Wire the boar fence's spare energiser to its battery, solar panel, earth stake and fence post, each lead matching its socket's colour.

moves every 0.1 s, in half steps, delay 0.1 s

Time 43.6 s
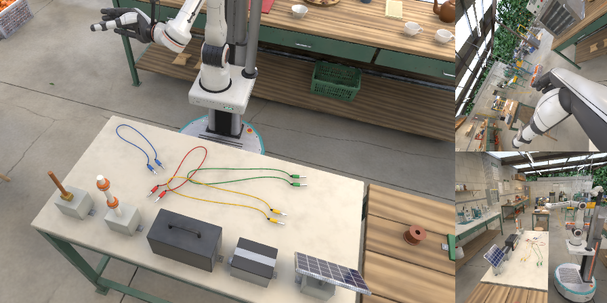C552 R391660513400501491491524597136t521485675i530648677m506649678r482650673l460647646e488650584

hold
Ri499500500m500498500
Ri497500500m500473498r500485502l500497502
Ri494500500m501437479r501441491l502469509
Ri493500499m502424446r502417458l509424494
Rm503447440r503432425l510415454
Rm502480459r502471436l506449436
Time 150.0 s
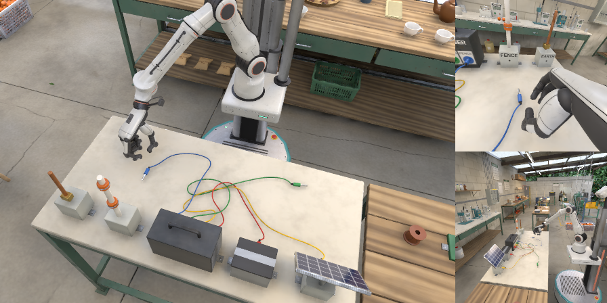C552 R419774454529591470427501432013t525542655i525591657m509562605r486557594l469556585e494661546

R504498500
hold
hold
hold
R502498501494506493500
R502496501488514486500
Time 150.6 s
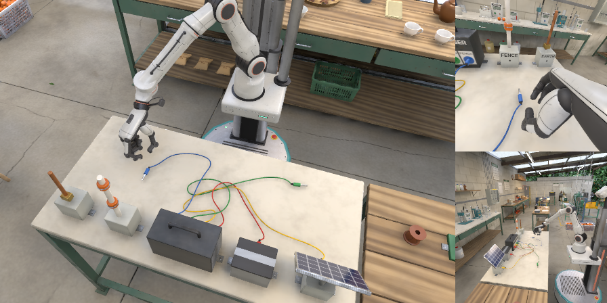C552 R419774454529591470427501432013t525542655i525591657m509562605r486557594l469556585e494661546

R503496503486518483500
R503494503484520482500
R506496502483524479500
R506496502483526479500
R506496502485526480500
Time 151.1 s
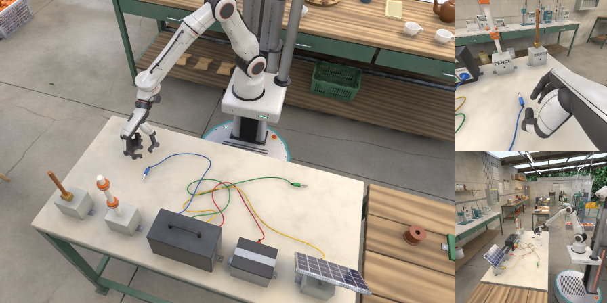C552 R420773453536580453417505445013t525542655i525591657m509562605r486557594l469556585e494661548

R506494501486528481500
R509494500489530484500
R512496498493532486500
R512494497498532490500
R513494495504534495500
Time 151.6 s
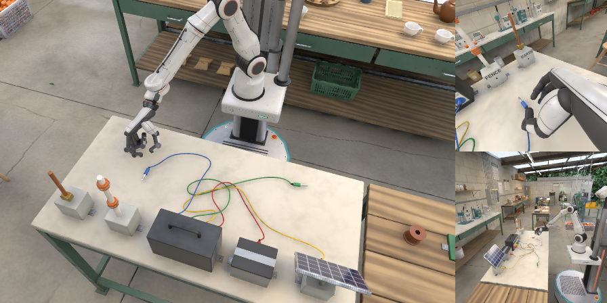C552 R421771452532568434406514469013t525542655i525591657m509562605r486557594l469556585e498658549

R514494493511534500500
R514496493515530505500
R512496492519526506500
R514498493521522507500
R512498492522520510500
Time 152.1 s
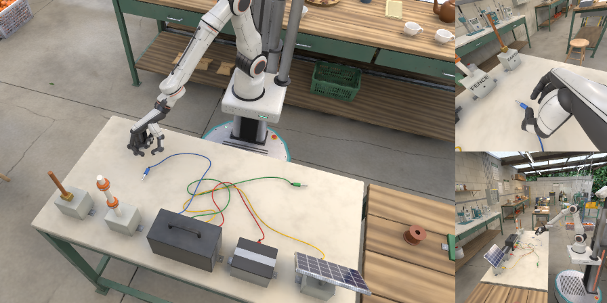C552 R423771450513574434401516499013t525542655i525591657m509562605r486557594l469556585e508655550

R508498491524520510500
R507498488524522510500
R511502490525522508500
R508506491522518510500
R505514493517512507500
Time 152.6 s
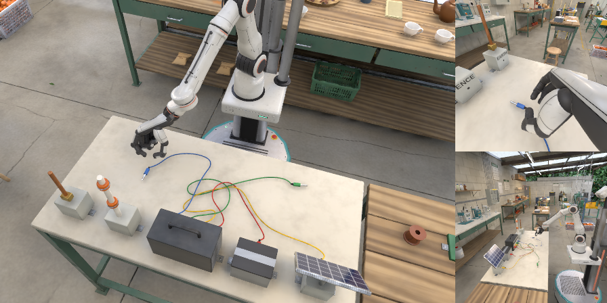C552 R425771449494587451403506522013t525542655i525591657m509562605r486557594l469556585e512655545

R502518494509508504500
hold
hold
hold
hold
